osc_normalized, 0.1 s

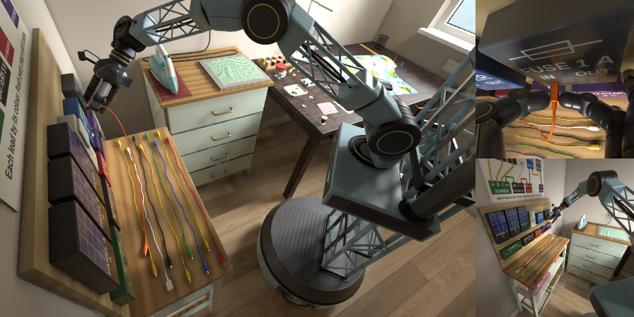R 978 275 996, 18 72 -67, 69 -58 -43, 10, tips 0 -18 157, 30 97 176, 0 15 160, -30 95 177. Base. Camera 335 702 1519, 18 -64 -75, -92 -37 10

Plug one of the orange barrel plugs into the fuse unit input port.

[-0.040, -0.046, 0.028, 0.000, 0.000, 0.000, 0.78, 0.000, -0.019, 0.000, 0.000, 0.033, -0.019, 0.000, 0.016, 0.000, 0.000, 0.038, -0.022, 0.000, 0.000, 0.000]
